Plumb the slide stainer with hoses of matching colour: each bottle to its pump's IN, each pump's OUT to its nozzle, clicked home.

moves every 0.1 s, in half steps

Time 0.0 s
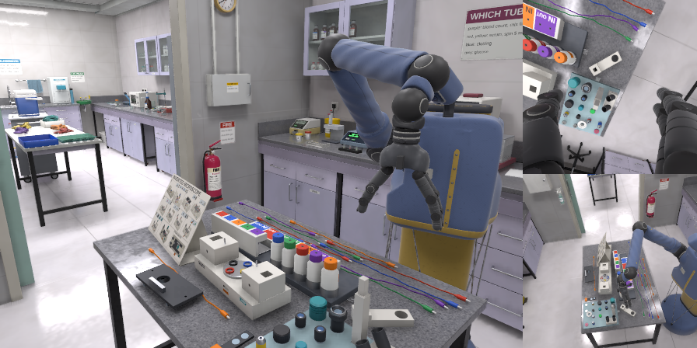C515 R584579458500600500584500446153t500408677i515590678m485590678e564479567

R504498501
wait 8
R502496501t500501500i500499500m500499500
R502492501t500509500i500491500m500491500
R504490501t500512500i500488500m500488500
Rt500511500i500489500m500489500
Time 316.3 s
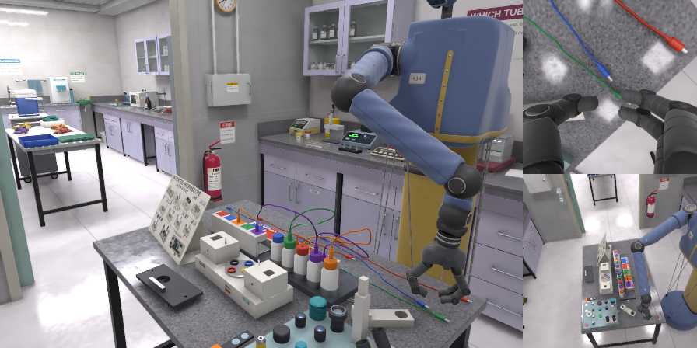C515 R622653475492600504598508480031t500471658i515524660m485524660e572511544

R507488495499438493500t500501500i500499500m500499500e488500505
R507492495499436493500t500506499i500496499m500497499e493486501
R507498495499436493500t500501501i500503501m500503501e495494502
R507506495499436493500t500501501e492512507
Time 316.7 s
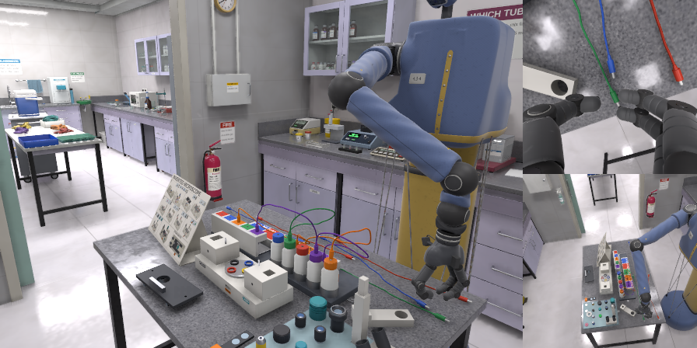C515 R624652474497600502596503528025t500475658i515522659m485522659e570510545

R505512496498440495500
R502514496498444495500
R504514497498458495500e496516507
R502512501499478497500e495532511
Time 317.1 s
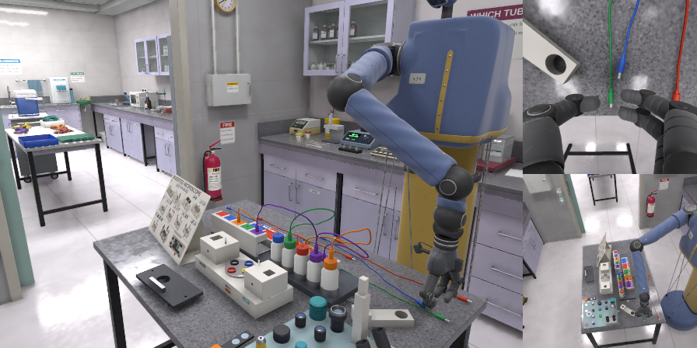C515 R624655473500600500580500560028t500474659i515524660m485524660e569511545

R501508503e495528511
Re501514503
R502500501
hold
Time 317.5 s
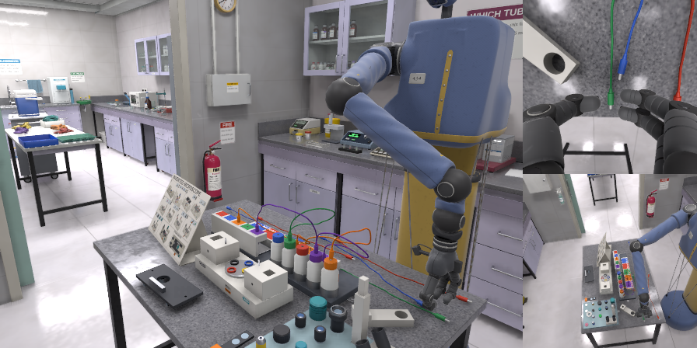C515 R624657473500600500579500561028t500474659i515524660m485524660e568514547

hold
R501506503500498500500t500502499i500499500m500499500
R502518505500496500500t500508497i500495498m500495498
R502526505500494500500t500502500i500499500m500499500
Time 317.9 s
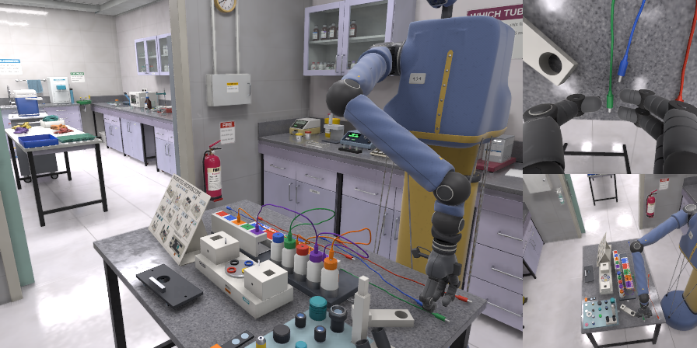C515 R624659474500600500578500563022t500478657i515522659m485522659e569516547

R503530504500494500500t500507497i500494498m500494498
R503532504t500498501i500499501m500500501
R503532504t500503499i500497499m500497499e507538508
R499524502t500497502i500502501m500502501e503542513
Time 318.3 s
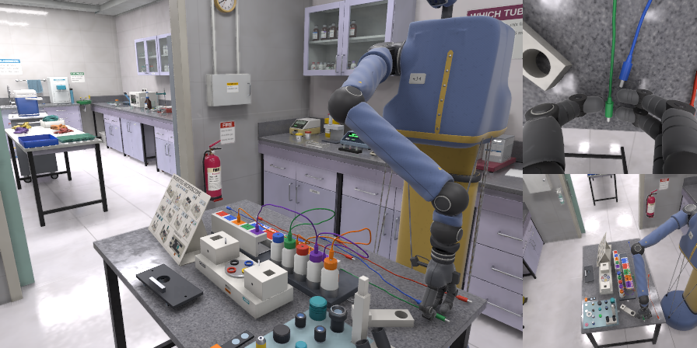C515 R624667474500600501576499565018t500480657i515520659m485520659e571521547

R501518503i500501501m500501501e500534513
R500508500497500501500e502520505
R504504502
hold
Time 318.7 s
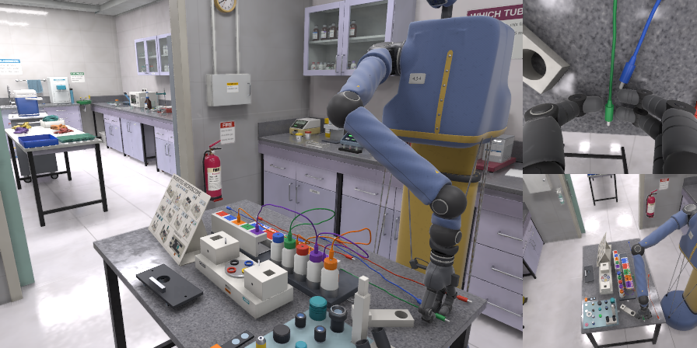C515 R624668474500600500576500565020t500478657i515520659m485520659e570525549

Rt500498502i500501502
Rm500501502
hold
R502502501t500503501i500498501m500497501
Rt500504501i500496501m500496501
Rm500495500
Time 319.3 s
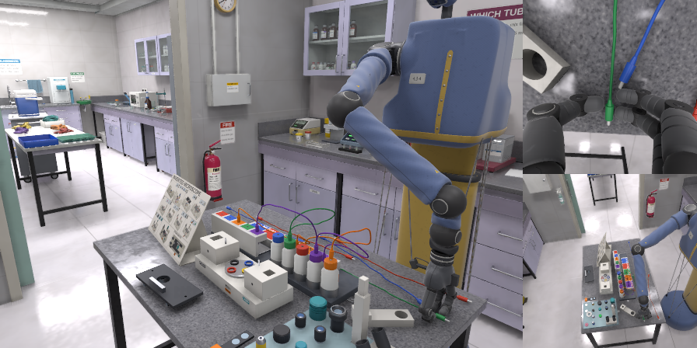C515 R624668474500600500576500565015t500481658i515518660m485518660e570525549

Rt500504500i500495500m500495500
Rt500503500i500495500m500495500
Rt500503500m500495500
Rt500498500i500496500m500501500
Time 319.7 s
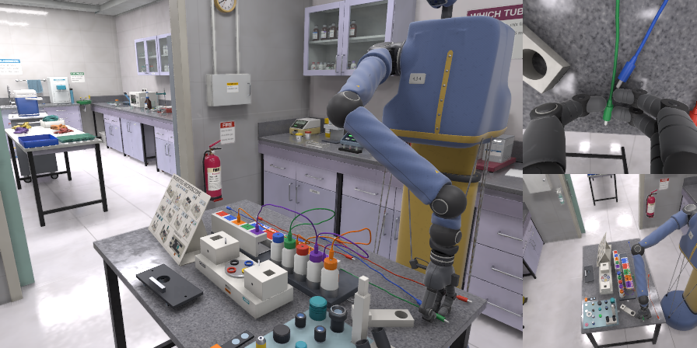C515 R624668474500600499576500565008t500483658i515513660m485514660e570525549

Ri500496500m500501500
Ri500496500
Ri500496501
Rt500499501i500496501
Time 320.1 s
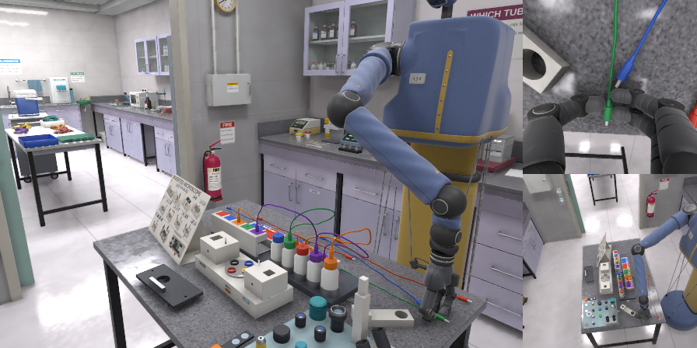C515 R624668474500600500576500565008t500482658i515510659m485514659e570525549

Ri500496501
Ri500496501
Ri500496501
Ri500496501
